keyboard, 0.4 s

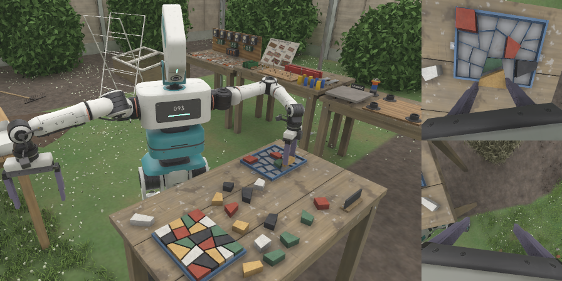R -566 675 833, 0 100 0, -95 0 -32, 128. L 402 797 1328, 0 100 0, 56 0 83, 79. Base. Camera 873, 1 47 88, 100 -1 0

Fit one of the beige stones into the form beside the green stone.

L> a1 f28 w1 x10
